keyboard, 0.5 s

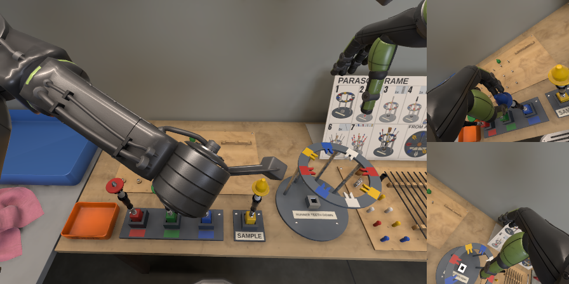R 251 215 322, 0 100 0, 0 0 100, 96, tips 15 -12 123, 21 106 124, 4 106 125, -13 107 122, -28 104 102. L -18 386 222, 1 100 1, 11 1 -99, 22, tips 15 -28 125, 24 -66 125, 6 -64 125, -10 -40 66, -21 -39 60. Base. Head 0 49. Camera 626, 0 75 66, 100 0 0

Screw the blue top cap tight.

R> a1 L> a1 e13 x18 thumb 1 -11 -3 index -1 4 -1 middle 0 4 -2 ring 0 0 -1 little -1 -1 -2
